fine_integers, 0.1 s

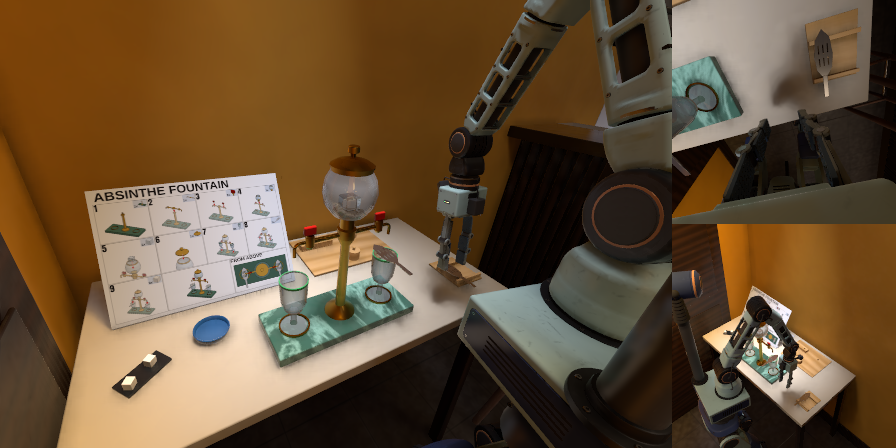R 354 -26 130, -14 -2 -99, 20 -98 -1, 51. Base. Camera -164 459 535, 84 -28 -46, -29 -96 6
35350,-2648,13000,31101,3155,-2155,5098,0,0,0

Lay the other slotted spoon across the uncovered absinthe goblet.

36741,-7087,10200,31039,3079,-2070,5099,1,-2,0
